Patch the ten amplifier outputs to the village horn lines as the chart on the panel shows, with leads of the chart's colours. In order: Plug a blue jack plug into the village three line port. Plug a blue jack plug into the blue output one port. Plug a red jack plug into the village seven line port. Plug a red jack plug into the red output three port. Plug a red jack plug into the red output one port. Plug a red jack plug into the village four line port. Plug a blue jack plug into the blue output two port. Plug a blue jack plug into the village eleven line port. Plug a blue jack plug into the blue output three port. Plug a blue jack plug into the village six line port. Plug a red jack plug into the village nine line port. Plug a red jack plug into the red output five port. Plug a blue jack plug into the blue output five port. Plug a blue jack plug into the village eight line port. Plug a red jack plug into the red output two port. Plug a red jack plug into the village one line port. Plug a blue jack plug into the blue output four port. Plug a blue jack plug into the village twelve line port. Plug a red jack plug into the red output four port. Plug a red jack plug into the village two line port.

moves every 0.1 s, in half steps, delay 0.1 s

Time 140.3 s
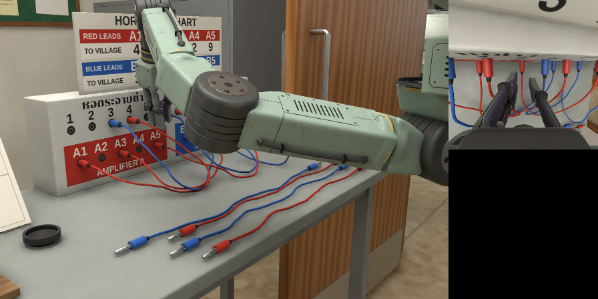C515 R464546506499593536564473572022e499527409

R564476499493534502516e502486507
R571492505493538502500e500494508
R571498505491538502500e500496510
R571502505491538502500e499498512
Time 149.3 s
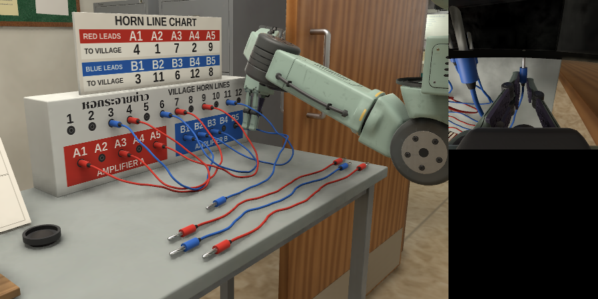C515 R521563567479597486562525575012e526513486

R492500508518508521500
R489500512514506518500
R483498519511504513500e501488494
R475498525
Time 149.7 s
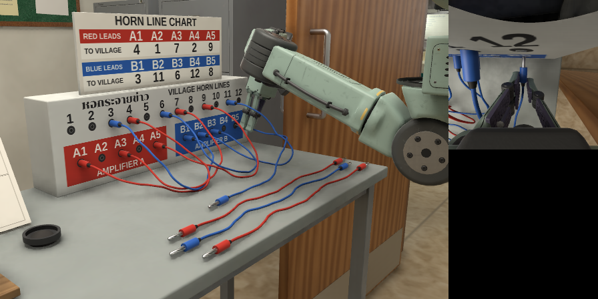C515 R519563568467594495561525575013e523511483

R474500524505502505500
R476500523
R487500513503502503500
hold
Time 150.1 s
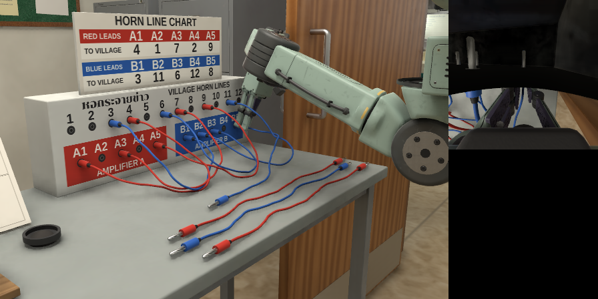C515 R516563571466594496561525575012e525511484

hold
R497500505
R502500500503502503510
hold
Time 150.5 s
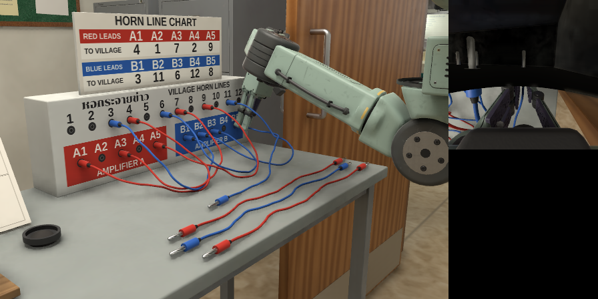C515 R516563571466594497561525575012e524511484

hold
R500500498
R502496499
R508476502
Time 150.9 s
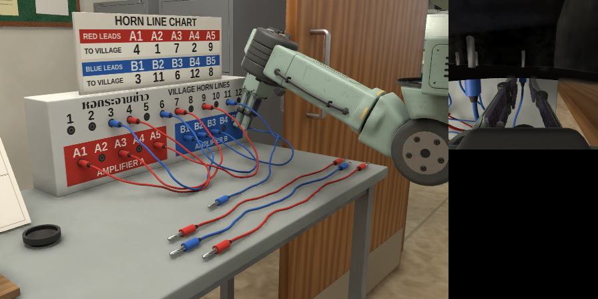C515 R516563571465594498562525575023e524511483

R514452503
R519430505e525470506
R522420503500498500500e531464508
R519418488500492498500e523462497
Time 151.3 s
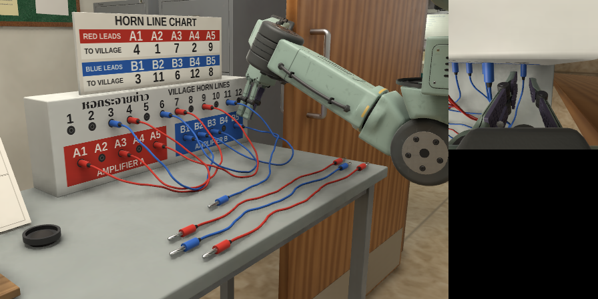C515 R519552572465594498562525575023e526508484

R510432465501482496500e507466481
R497456437501472496500
R487476419501466494516
R483490409502462492500
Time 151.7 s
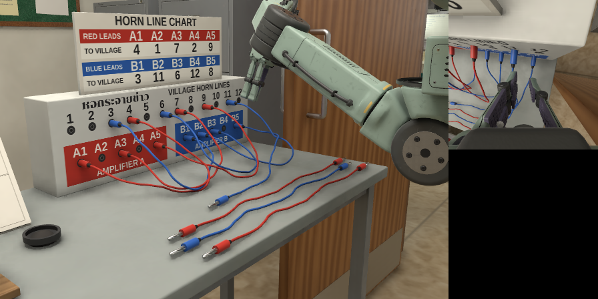C515 R521540563468594494551522583023e528500480

R481496409502460492500e448502434
R481500409502460492500
R481502407502460492500
R481504407504460493500
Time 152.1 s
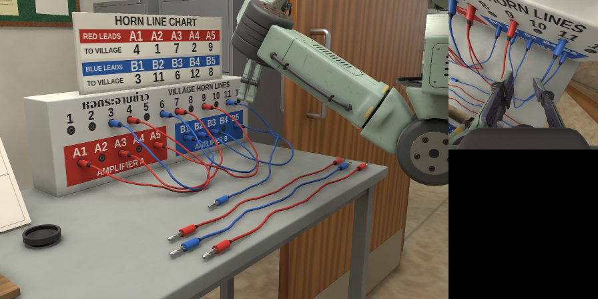C515 R517539545475596489528518594039e518499466

R481506407503462495500e469492414
R481510409503462495500e476492414
R481512407504460493500e477498410
R483512407504460493500e467522414
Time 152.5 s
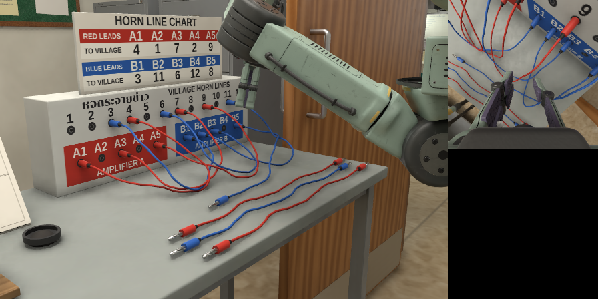C515 R514541526481597487502514599039e512497448

R481512407506460493500e467530414
R481516407505460495500e477522406
R481518409505460495500e491510403
R483520409505462495500
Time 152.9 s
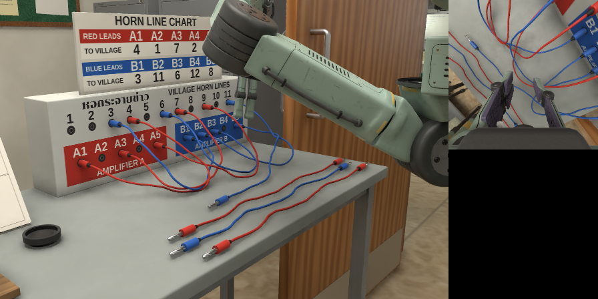C515 R511543509488598487478510597039e506501429

R481522409505462497500
R481526409507462498500
R481528409507460498500
R481534409507462498500e521522396
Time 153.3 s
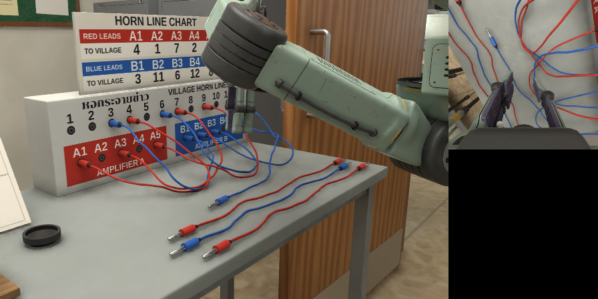C515 R507548488493599490450505586039e507504408

R483540409506462499500e529522398
R483548409506462499500e533528399
R483552416506464499500e534534410
R486554431504470499500e530534425
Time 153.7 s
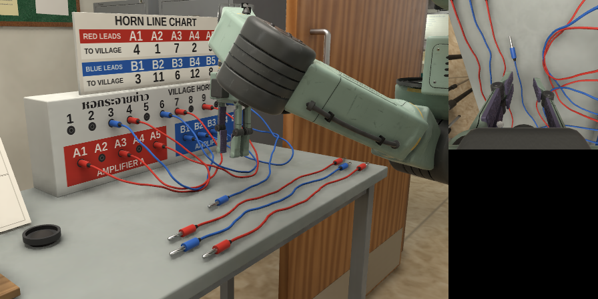C515 R503557469496600494428501570039e512509387

R489552450502480500500e521532447
R494540472502488500500e513518470
R497528489e505510487
R499514498e500504498
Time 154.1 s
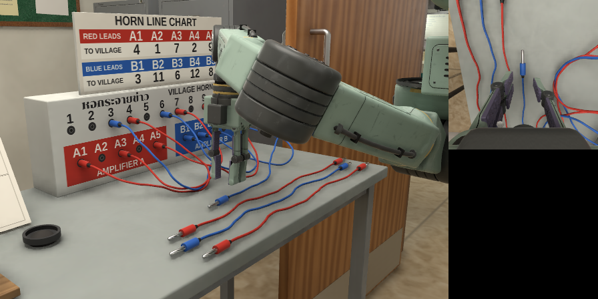C515 R501566460497600496419500559039e517516375

R500504500e498504501
hold
R500500500
R500504500500500500483
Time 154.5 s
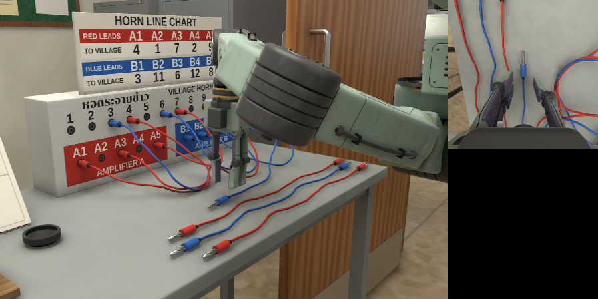C515 R501567460497600496420500559039e517516374

R502516500
R501532502500498500500
R501542502
R502540500
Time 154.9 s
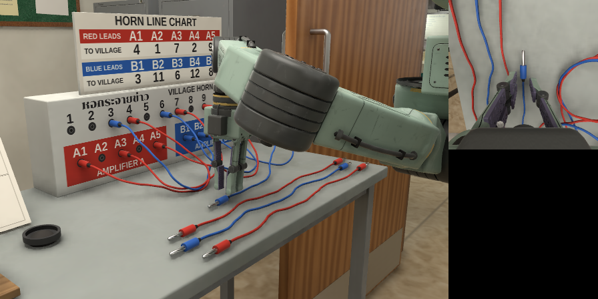C515 R502572460497600496419500559022e517518374

R500526500
hold
R500500500
R500500500500500500478
hold
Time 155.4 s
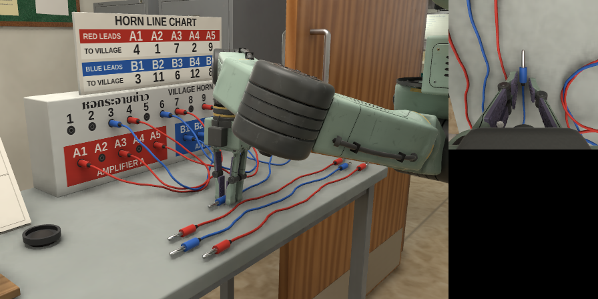C515 R502576460497600496419500559022e516521374

hold
hold
hold
hold
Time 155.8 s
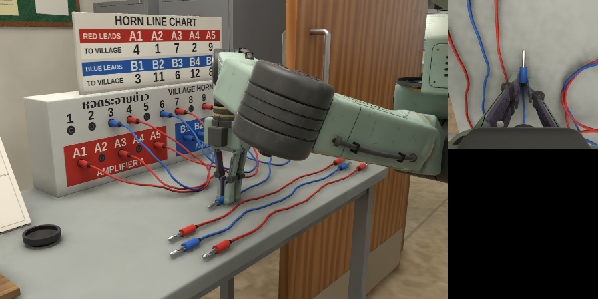C515 R502576460497600496419500559013e516521374

hold
hold
hold
hold
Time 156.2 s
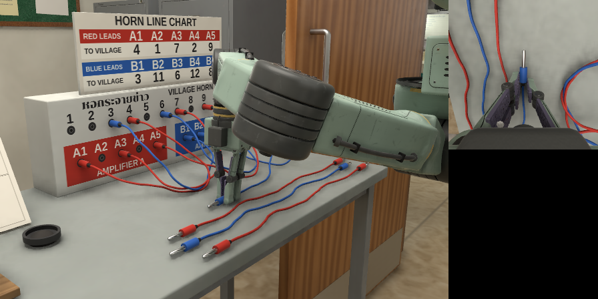C515 R502576460497600496419500559012e516521374

R503476505
R505450514500504500500
R503426532500518500500e492462533
R497418545498530500500
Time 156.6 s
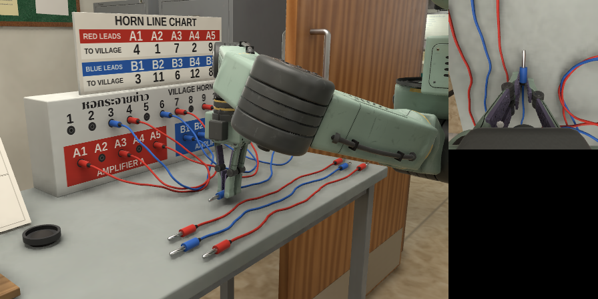C515 R502571462497600496420500559012e516519375

R495420554498538500500
R495432556500538500500
R495442556500540500500
R495450556500540500500
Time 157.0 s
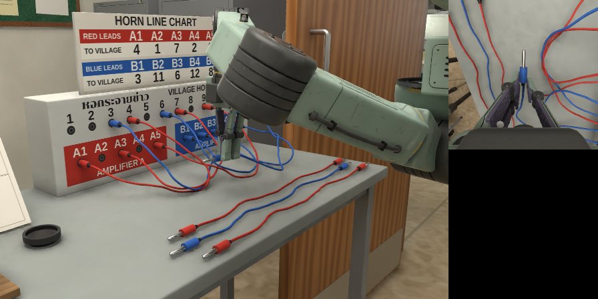C515 R501556472496600496436500577012e512512386

R495460556500540500500
R493466556500540500500
R493470556501540502500
R492476558501540502500e487492554
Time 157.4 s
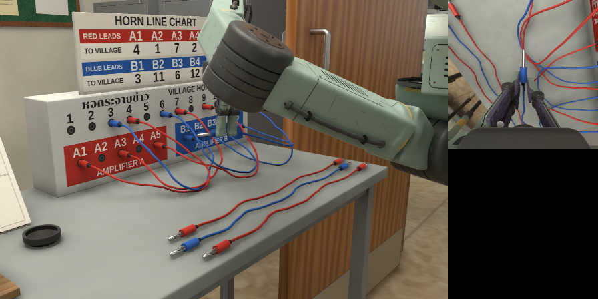C515 R500547483495600497460501592012e507510398

R494482558500540502500
R495484556500540500500
R495486556502540500500
R493488556502538500500
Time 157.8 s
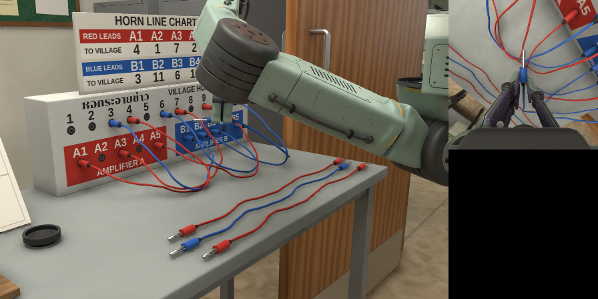C515 R499542495494600498488501599012e504509410

R495488556500540502500
R495490556500540502500
R495492556502540500500e498500551
R493494556502538500500
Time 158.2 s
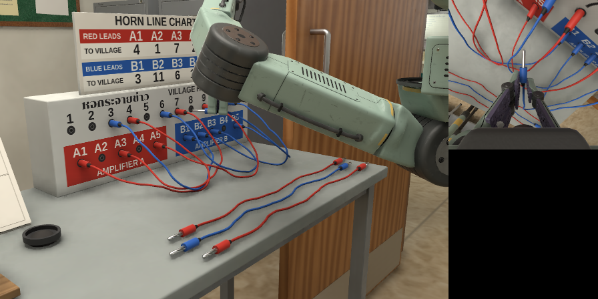C515 R497540507494600500517501599012e502510422

R493494556502540500500
R495498556500540502500
R495502554500538502500
R496506552502538500500
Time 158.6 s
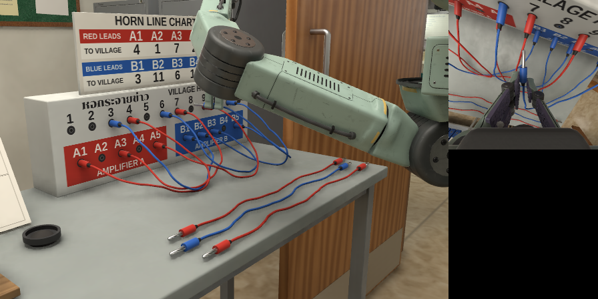C515 R496539517495600502540500592012e502511433

R491514547502532500500
R489524538502522500500
R489526528500512500500e500510518
R490524514500506500500
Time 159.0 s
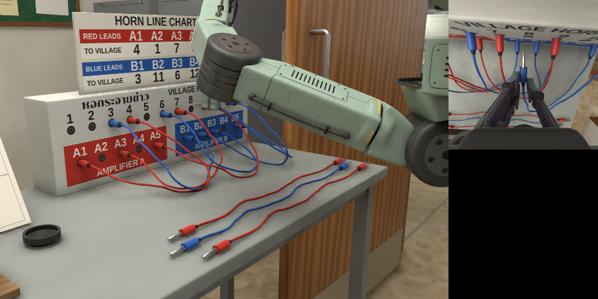C515 R494541527495600503561500579012e502514442

R495512505
hold
R500500500
hold
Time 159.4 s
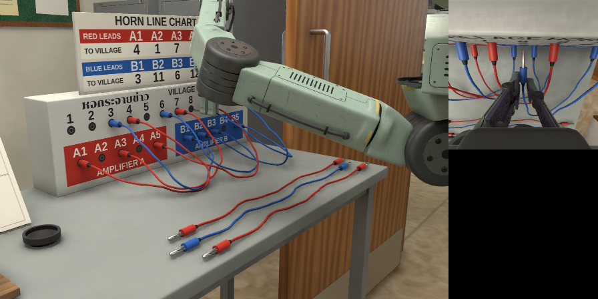C515 R493545530495600504564500576012e502515443

R500500502
R492498506
R487496513
R482498516501500502500
R482500516505500505500
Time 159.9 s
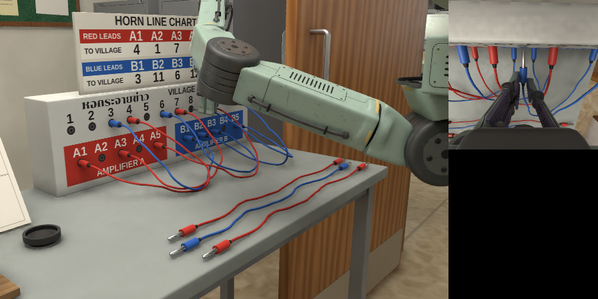C515 R491544531495600504564500576012e502515445

R479500520506500508500
R478500522506500508500
R475498525
R474498524505502505500
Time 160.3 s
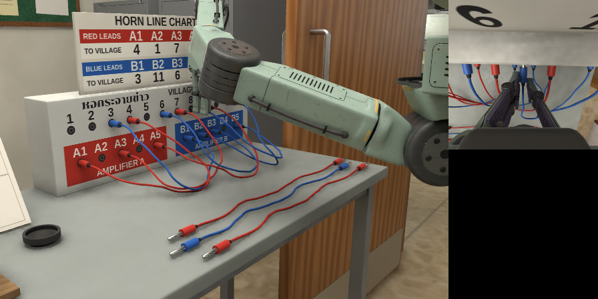C515 R488544534492600505564501577012e502515447

R478500522
R489500512505500503500
hold
hold
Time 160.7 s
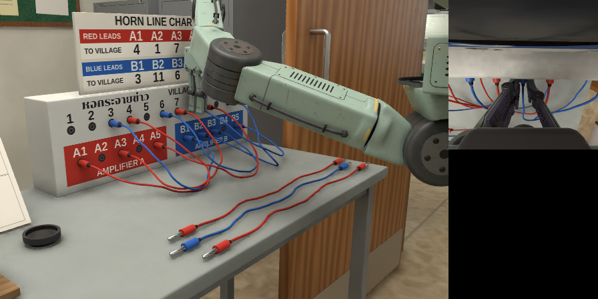C515 R485544536492600506564501577012e503516449

R497500505
R502500500505500503510e498494483
hold
hold
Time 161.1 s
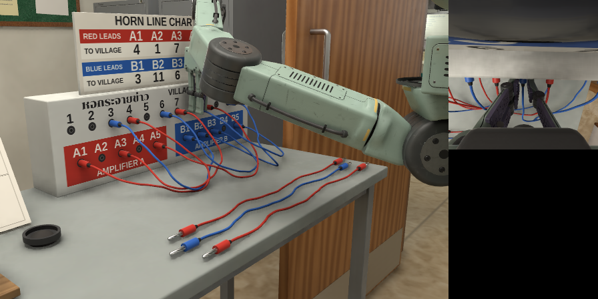C515 R485544536491599507564500577017e503515448

hold
R503498497
R510480486
R516462469500494500516
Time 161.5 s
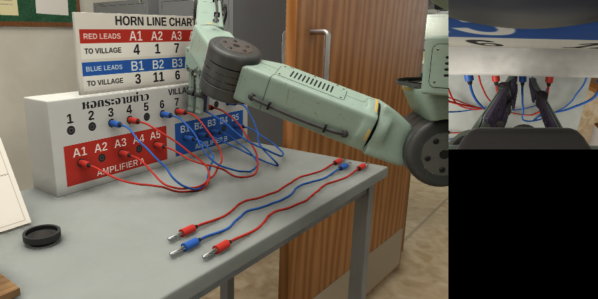C515 R486544536490599508564500577023e503515447

R512464441500480500500
R506482415498468500500e493486426
R499498401499462498500e492490414
R497504401499460498500
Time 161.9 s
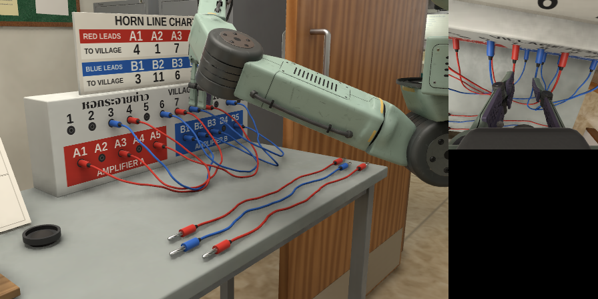C515 R488538525489599507554500584035e502512437

R498508399499458496500
R498512399499458496500
R498516399499458496500e508502409
R497518401499458498500
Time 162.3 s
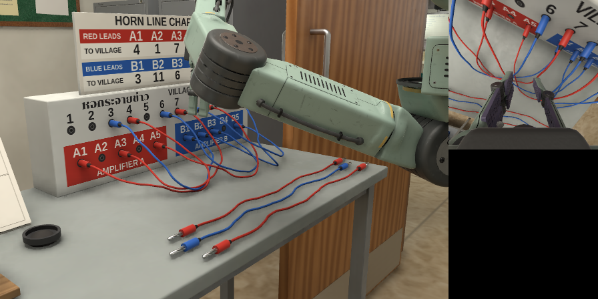C515 R488540502489599503525499597039e501512419

R498518399499458498500
R498520399499458496500e533484405
R499520401499460496500e541478407
R500522399499460498500e542488409
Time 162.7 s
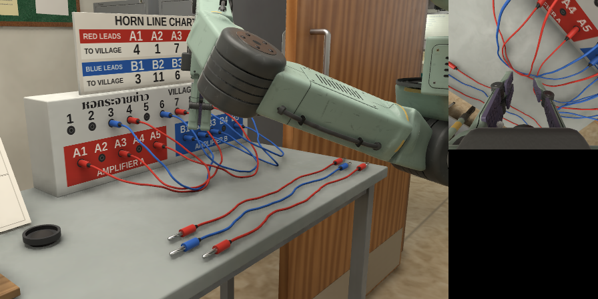C515 R487544482490600500495499600039e506512399

R499524401499460496500e537508416
R497526401499458496500e541514417
R497526403499460498500e544516422
R497528403499460498500e547518423
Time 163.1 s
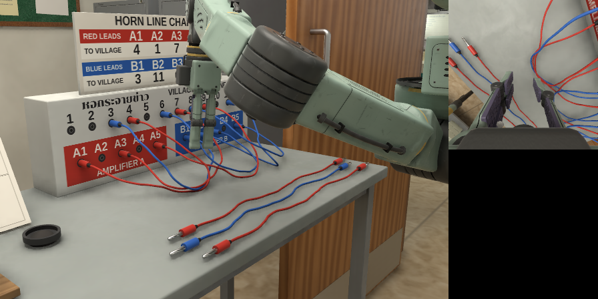C515 R487549461492600498467500594039e515512381

R498532399500458498500e554520422
R499534403500460498500e554522429
R499538401500460498500e562518433
R497540409500462498500e572494441
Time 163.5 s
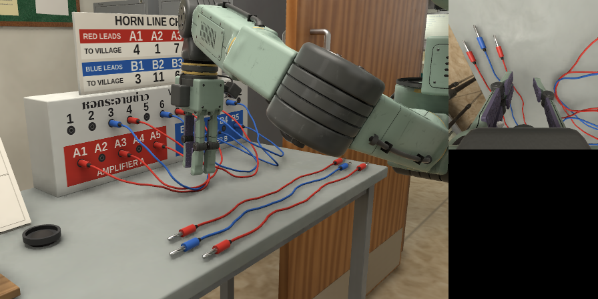C515 R487556441494600497441499581039e526516365

R498544421500468498500e565490454
R500542440499476498500
R500538465500486500500
R499528485500494500500
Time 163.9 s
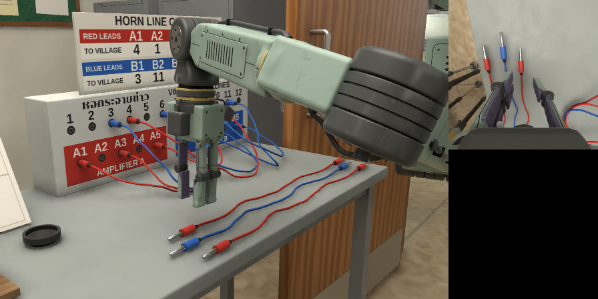C515 R487565426497600496426500567039e538517355

R499514496
R500506500
hold
hold
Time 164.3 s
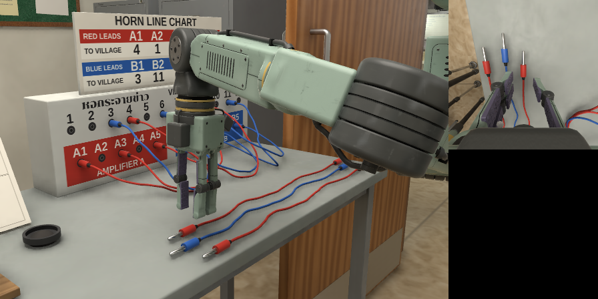C515 R487567425496600496425500566039e539519353

R500516502500498500483
R501532502
R501542502
R500540500
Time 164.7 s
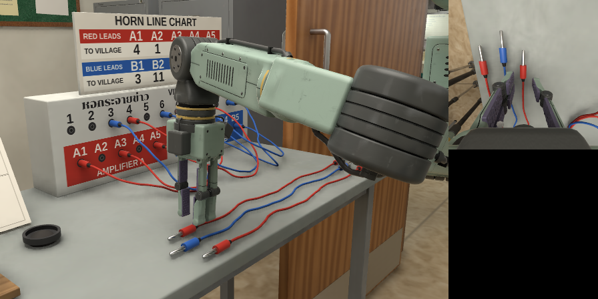C515 R487571425496600496424500565035e539521353

R500526500
hold
R500500500
R500500500500500500479
hold
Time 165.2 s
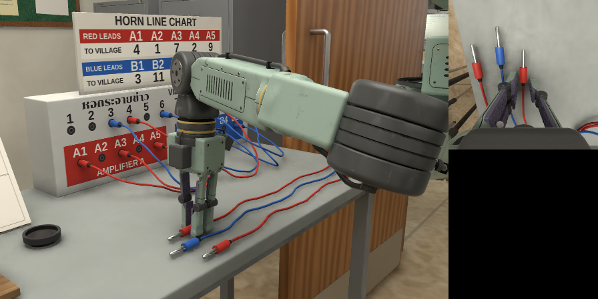C515 R487576425497600496424500565022e538524352

hold
hold
hold
hold
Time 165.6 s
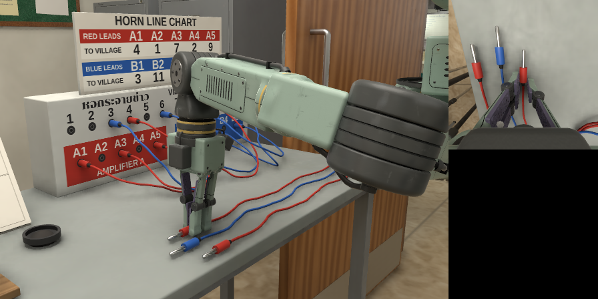C515 R487576425497600496424500565013e538524352

hold
hold
hold
hold
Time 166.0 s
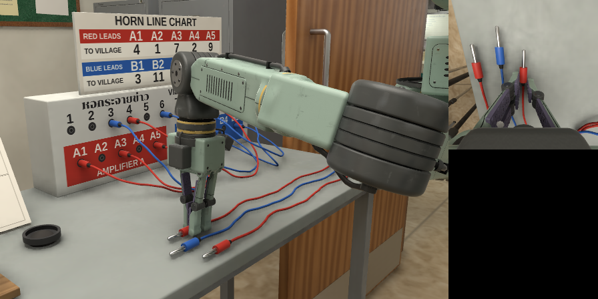C515 R487576425497600496424500565012e538524352

R501474506e501478506
R501448513500504500500
R488432524501518502500
R474432533503532503500
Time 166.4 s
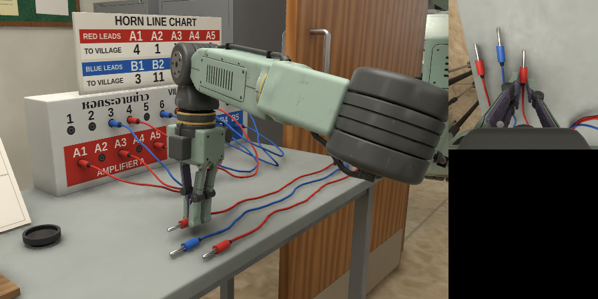C515 R487571426496600496425500566012e538520353

R462436538505538503500
R460444540505540503500
R460450538505540505500e466494531
R460456538505540505500e468492531
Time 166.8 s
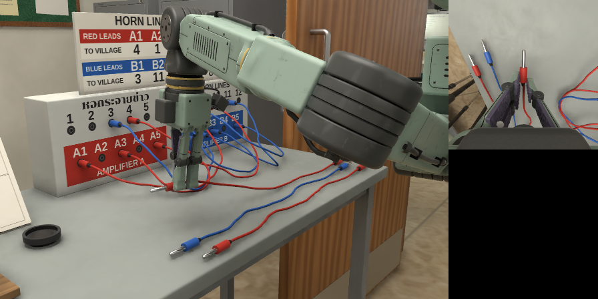C515 R481558434494600500444496582012e531518359

R462462538507538504500e468496531
R460464540507540504500e465502533
R460470540507540504500e465504535
R461472540506540501500
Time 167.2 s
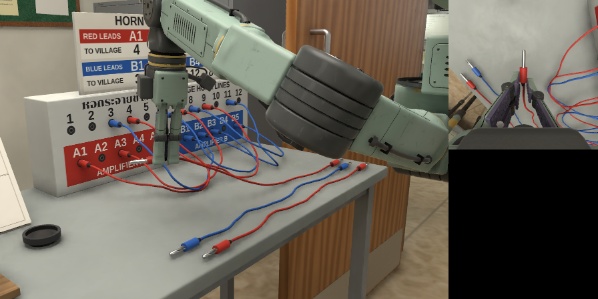C515 R474550441493600506465492593012e524517366

R462476538506538501500
R462478538508538502500
R462480538508538502500
R461480540508540502500
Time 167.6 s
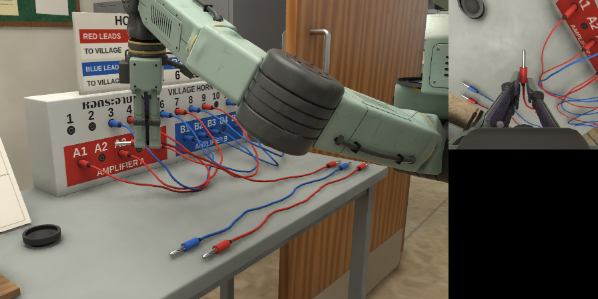C515 R466545448494599512493488599012e517519374

R462484538506538499500e470500548
R462486538506540499500e476484550
R461488540506540499500e482476549
R461490540506540499500e479486553
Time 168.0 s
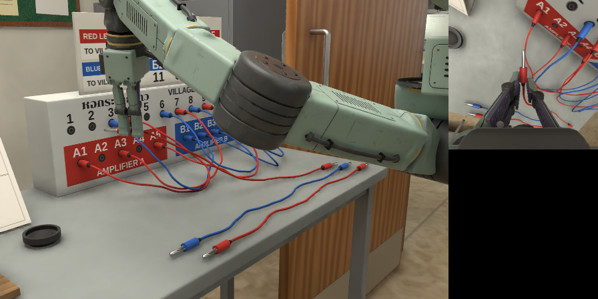C515 R457541457500598519524482595012e510518384

R461494540506540499500e473500559
R462502538507538498500e472508563
R464518539507536498500e473514561
R470534540504534499500
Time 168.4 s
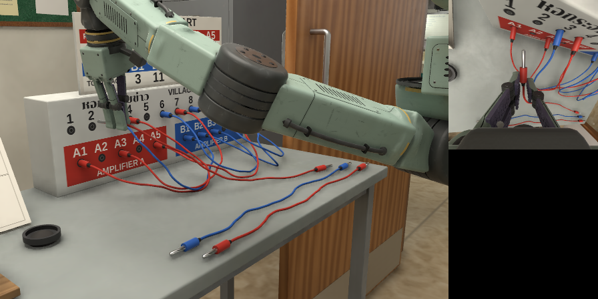C515 R449539465508597523549477584012e505517396

R485562537502522500500
R499580531
R505584522
R506570518502500500500e495536486
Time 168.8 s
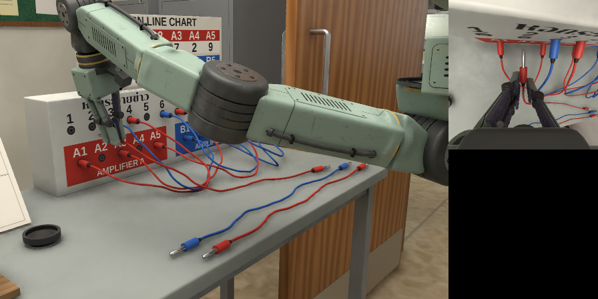C515 R445551473512597523562475574012e501524403

R507552514e496522493
R504532509
R501514504500500500500
hold
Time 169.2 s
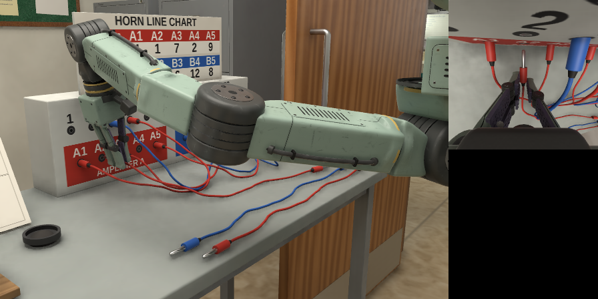C515 R446562476512596523562474574012e500530401

hold
hold
R493498504
R487498511499502498500
R487500513501500502500
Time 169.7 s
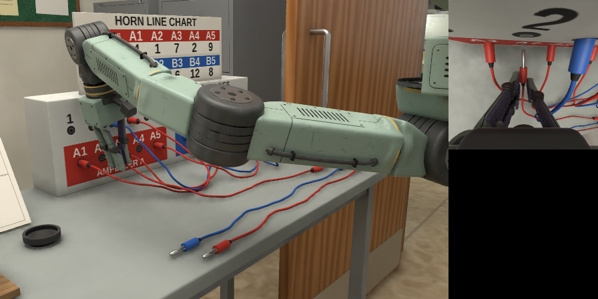C515 R445563476512596523562474574012e500530401

R487502511506498508500
R490502508515494516500
R492500508518494521500
R489498512516494518500
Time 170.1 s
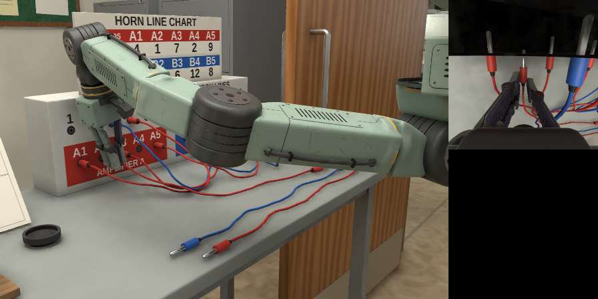C515 R443563478507596527562474574012e500531401

R482496516512496511500
R474498523507498506500e497496512
R474498523505500505500
R476498521
